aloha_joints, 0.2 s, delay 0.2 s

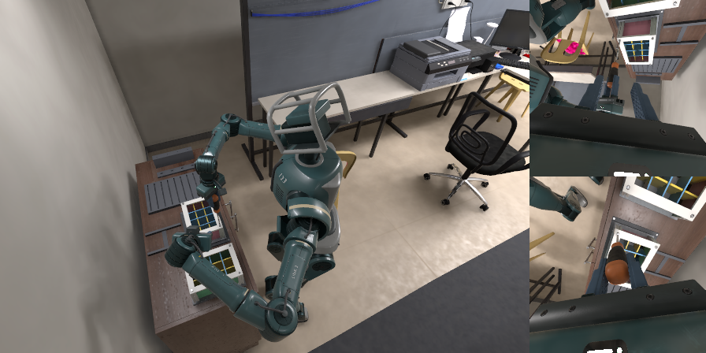R joints 99 6 -83 92 99 -98 -61, 392 50 1079, 0 -1 -100, 54 84 -1, 29. L joints 109 78 -91 106 -43 82 -57, 389 258 1161, 1 -71 -71, 100 1 0, 46. Torso joints 418. Base. Camera 141 758 1975, 4 -69 -72, -100 -6 -1
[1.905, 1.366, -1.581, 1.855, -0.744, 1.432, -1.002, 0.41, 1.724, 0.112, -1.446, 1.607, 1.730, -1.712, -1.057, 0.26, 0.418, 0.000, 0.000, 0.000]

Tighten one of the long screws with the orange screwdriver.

[1.903, 1.366, -1.582, 1.854, -0.745, 1.430, -1.005, 0.41, 1.751, 0.117, -1.492, 1.611, 1.757, -1.673, -0.154, 0.00, 0.419, 0.000, 0.000, 0.000]
